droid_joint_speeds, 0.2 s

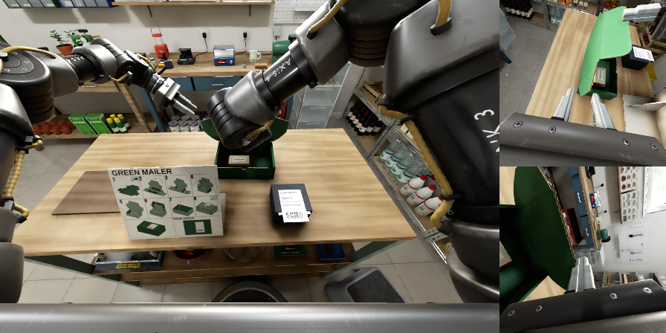R joints 125 -14 -125 106 -77 -39 -54, 628 -7 1125, 94 -2 -33, 33 0 94, 0. L joints 108 25 -132 50 -20 71 -111, 704 219 1087, -1 -72 -70, -100 1 1, 33. Torso joints 726. Base. Head 0 49. Camera 125 -1 1420, 66 0 -75, 0 -100 0

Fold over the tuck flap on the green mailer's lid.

[-0.14, -0.23, -0.21, 0.13, -0.15, -0.11, 0.50, 1.00, 0.04, 0.03, 0.01, 0.10, -0.02, -0.06, 0.00, 0.70, 0.000, 0.000, 0.000, 0.00, 0.00, 0.00]
